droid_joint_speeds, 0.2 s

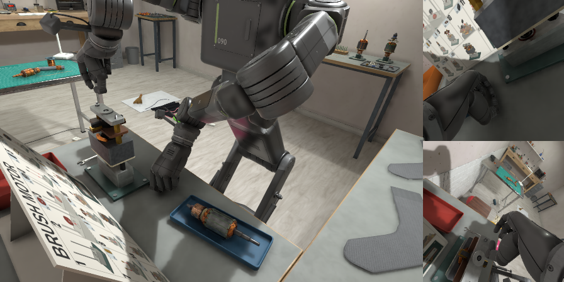R joints 107 14 -109 91 96 -111 163, 445 -118 1060, 0 -1 -100, -4 -100 1, 10, tips 17 29 106, 17 65 108, 6 43 75, -10 40 66, -21 39 60. L joints 81 15 -127 112 32 -81 131, 375 55 817, 0 0 -100, -98 -20 0, 1, tips 18 -34 106, 19 -55 107, 6 -45 62, -10 -43 56, -22 -42 51. Torso joints 359. Base. Camera 694 490 1303, -64 -56 -52, -69 72 6

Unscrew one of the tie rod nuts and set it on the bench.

[0.08, -0.07, -0.19, -0.09, 0.20, 0.13, 0.16, 0.89, 0.000, 0.000, 0.000, 0.000, 0.000, 0.000, 0.000, 0.000, 0.000, 0.000, 0.000, 0.000, 0.000, 0.000, 0.000, -0.02, -0.01, -0.01, -0.02, -0.01, 0.01, 0.01, 1.00, 0.000, 0.000, 0.000, 0.000, 0.000, 0.000, 0.000, 0.000, 0.000, 0.000, 0.000, 0.000, 0.000, 0.000, 0.000, -0.004, 0.000, 0.000, 0.00]
